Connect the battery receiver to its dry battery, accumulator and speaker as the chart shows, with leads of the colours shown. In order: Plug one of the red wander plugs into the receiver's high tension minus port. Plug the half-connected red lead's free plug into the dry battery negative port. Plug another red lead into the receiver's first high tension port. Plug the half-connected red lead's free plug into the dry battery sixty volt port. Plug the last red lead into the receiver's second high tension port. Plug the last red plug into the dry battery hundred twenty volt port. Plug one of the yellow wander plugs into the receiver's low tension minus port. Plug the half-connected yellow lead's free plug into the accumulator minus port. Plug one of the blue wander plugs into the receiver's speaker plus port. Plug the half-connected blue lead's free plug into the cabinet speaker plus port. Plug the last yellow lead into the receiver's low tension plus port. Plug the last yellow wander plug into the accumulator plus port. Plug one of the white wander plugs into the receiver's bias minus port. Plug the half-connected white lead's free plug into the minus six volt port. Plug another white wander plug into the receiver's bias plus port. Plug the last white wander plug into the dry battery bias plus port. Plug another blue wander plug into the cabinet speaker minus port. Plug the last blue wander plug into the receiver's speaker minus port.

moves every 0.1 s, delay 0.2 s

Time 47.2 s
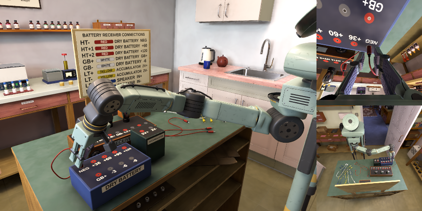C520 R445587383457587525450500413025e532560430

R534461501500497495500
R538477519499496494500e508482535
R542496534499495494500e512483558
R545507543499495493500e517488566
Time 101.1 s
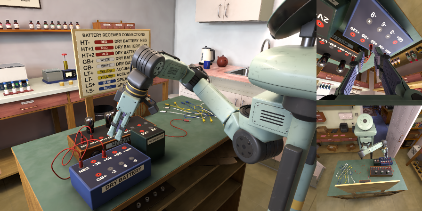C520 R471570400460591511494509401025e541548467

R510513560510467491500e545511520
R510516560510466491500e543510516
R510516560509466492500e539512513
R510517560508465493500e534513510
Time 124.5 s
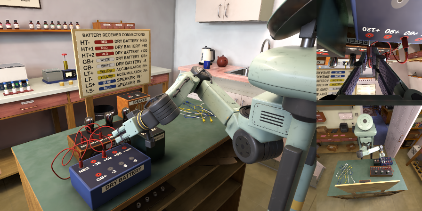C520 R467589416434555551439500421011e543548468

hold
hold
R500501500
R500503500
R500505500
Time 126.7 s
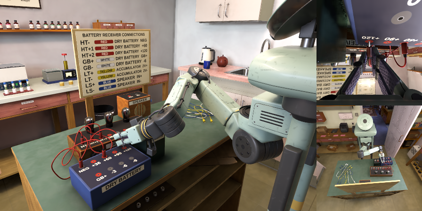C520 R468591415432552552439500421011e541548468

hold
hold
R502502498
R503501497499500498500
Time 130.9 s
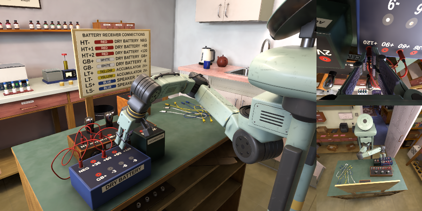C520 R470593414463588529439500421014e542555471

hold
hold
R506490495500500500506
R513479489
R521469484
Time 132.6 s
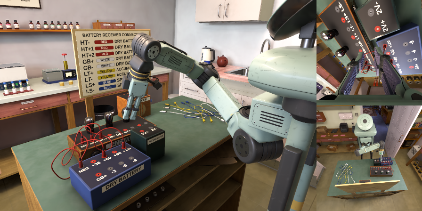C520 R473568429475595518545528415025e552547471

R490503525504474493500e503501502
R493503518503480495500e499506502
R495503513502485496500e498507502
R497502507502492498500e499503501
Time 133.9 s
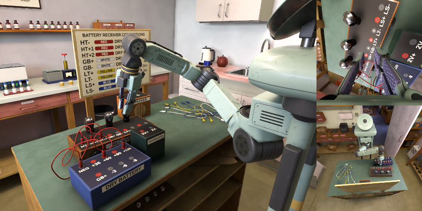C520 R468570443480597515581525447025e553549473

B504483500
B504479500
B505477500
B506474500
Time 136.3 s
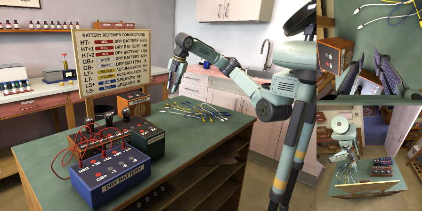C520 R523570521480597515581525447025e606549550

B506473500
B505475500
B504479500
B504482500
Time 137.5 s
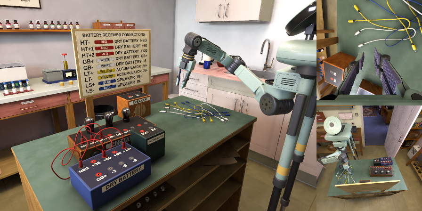C520 R533570536480597515581525447025e617549567

R498503506501494498500
R496507513502486496500e503499501
R494513519502478494500e505498501
R492516523502473493500e502507503
R491519526502469493500e496515504
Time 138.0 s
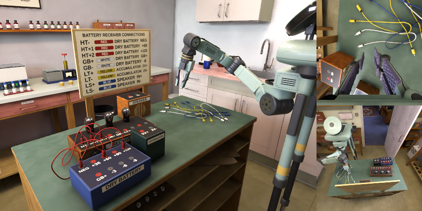C520 R531573541483598514591521465025e618549567

R490522528502465493500e497510503
R490523529502463493500e497504501
R490521528502464493500e494508501
R490522529501464494500e489513501
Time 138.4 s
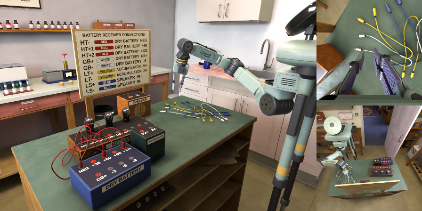C520 R528582552488599509599512508025e617553568

R489523529500464494500
R490522528500464495500e488507498
R491521527500465495500e492502497
R492520524499468496500e489505497
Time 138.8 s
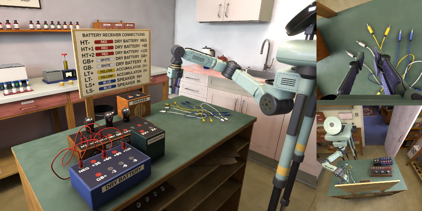C520 R523591565494600504581502559025e612558568

R493520519499473497500e490510498
R495518513499479498500e492510499
R497515509499485499500
R499509504500492500500
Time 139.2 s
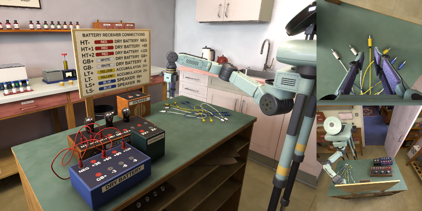C520 R520601575500600500544500590025e607562567

hold
R500500500
hold
R500501499500501500493
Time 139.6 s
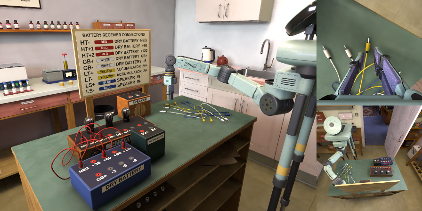C520 R519604576500600500538500593025e607563567

R500509497500507500500
R500518495500513500500
R500521496500510500500
R500518499
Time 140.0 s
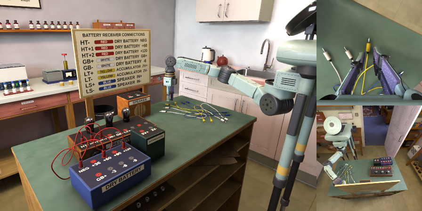C520 R519609575500600500548500588018e607566568

R500512500500501500500
R500507500
hold
hold
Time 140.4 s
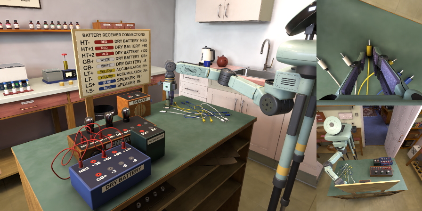C520 R519614574500600500550500587018e608569569

R500500500500500500482
hold
hold
hold
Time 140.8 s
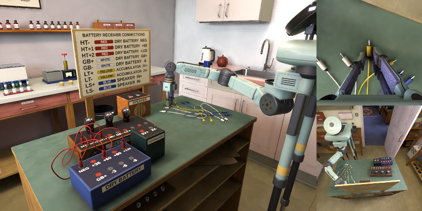C520 R519614574500600500550500587011e608569569

hold
hold
hold
hold
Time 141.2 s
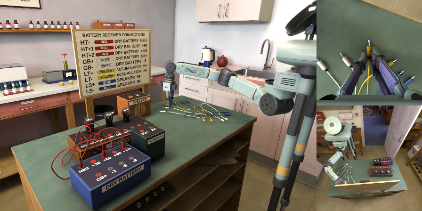C520 R519614574500600500550500587010e608569569

hold
Re498506500
Re497515501
R502497501e497515501
R508487503e503506502
R516476505
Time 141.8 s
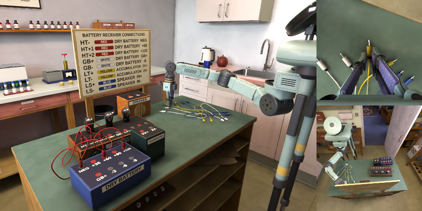C520 R519613574500600500550500587010e607573569

R522465508
R527456510
R530451511
R532448511500502500500e521474502
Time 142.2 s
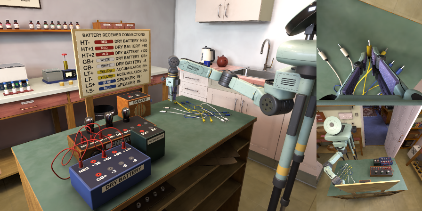C520 R529598578499600500550500587010e613569571

R533448511499508502500e525472501
R532451511498516505500e528474501
R527459508496526507500e529482501
R521466503494532509500e529490502
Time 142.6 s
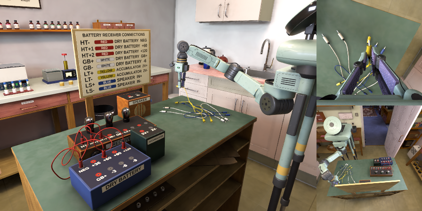C520 R543576583495600499561504579010e625557572

R516470496492534511500e529495503
R513472489490533513500e531498503
R510474483487531514500
R509474480485531515500
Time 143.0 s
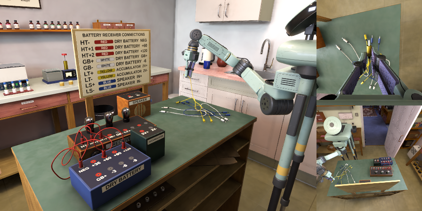C520 R551562581477597495589523540010e638554573

R508475479483529515500
R508475478481529515500e532508501
R508475478479527515500
R508475478477526514500
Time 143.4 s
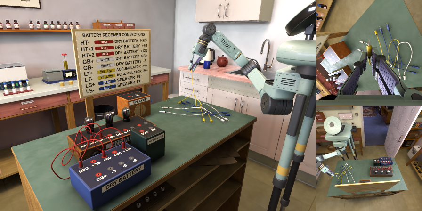C520 R554551572452587489588547490010e651558574

R508476479475525513500
R507476479473524513500e527513498
R507475479472521513500e527513497
R507475479471520513500e524515497
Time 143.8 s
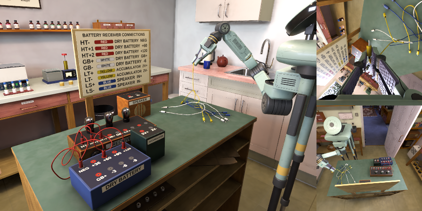C520 R558541564433572484568551447010e663563574

R507476479470518512500e524515496
R508475478468516512500e524515495
R508472476467513513500e521515495
R509467471470510514500e519510494
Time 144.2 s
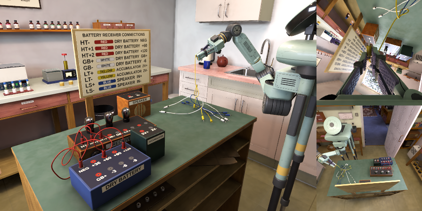C520 R561529553414547479535525410010e674568572

R510460465480505514500e514499494
R511454460490502514500
R511451457494500515500
R511452458496499514500e504481494
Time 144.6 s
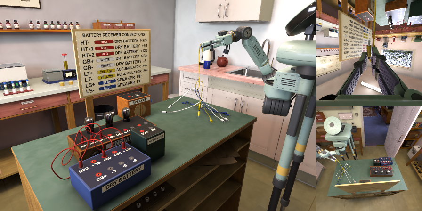C520 R566512538405521477524501403010e681568569

R511453461498499509500e504470491
R510454462499500505500e501462488
R509457464e499462487
R509460466e499463485
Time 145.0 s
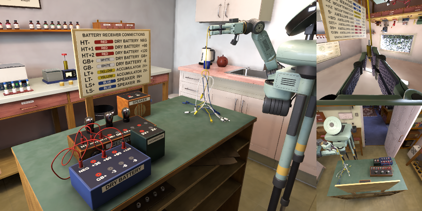C520 R570491521403507476524500403010e682555565

R510463468e503465481
R510467468e499470484
R511473469e497476487
R513480470e497482490
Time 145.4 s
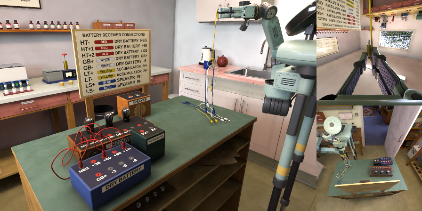C520 R575475506403506477523500403010e682539557

R515490470e493489497
R515501470e487497505
R513517471e495504506
R510524476e506507502
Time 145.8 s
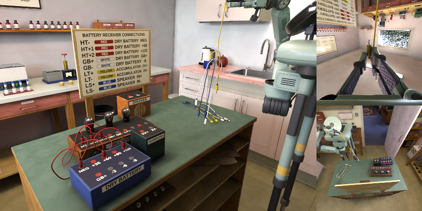C520 R581470493403506477523500403010e679533555

R506515486e506505500
R501504497500499500500e501502500
hold
hold
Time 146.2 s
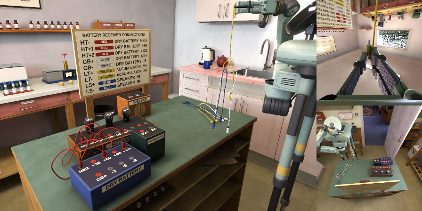C520 R584477486403505476524500403010e680535556

hold
hold
R500500500
hold
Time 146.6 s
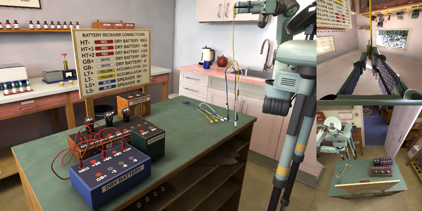C520 R584477486403505476524500403010e680535556

hold
hold
hold
hold
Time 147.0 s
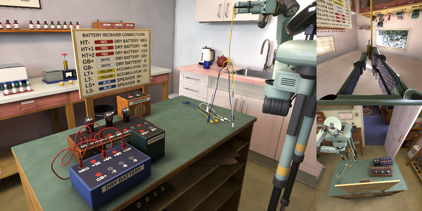C520 R584477486403505476524500403010e680535556

hold
hold
hold
hold
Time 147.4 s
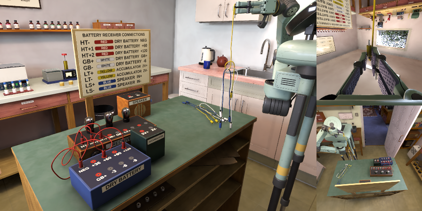C520 R584477486403505476524500403010e680535556

hold
hold
hold
hold
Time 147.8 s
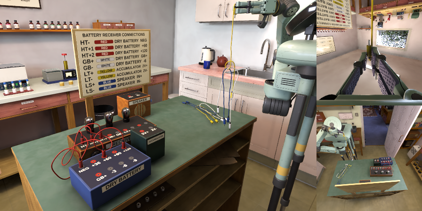C520 R584477486403505476524500403010e680535556

hold
hold
hold
hold
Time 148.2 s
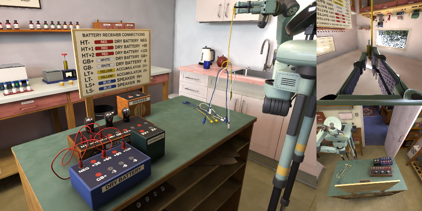C520 R584477486403505476524500403010e680535556

hold
hold
hold
hold
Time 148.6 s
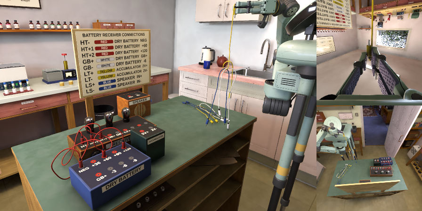C520 R584477486403505476524500403010e680535556

hold
hold
hold
R494499501
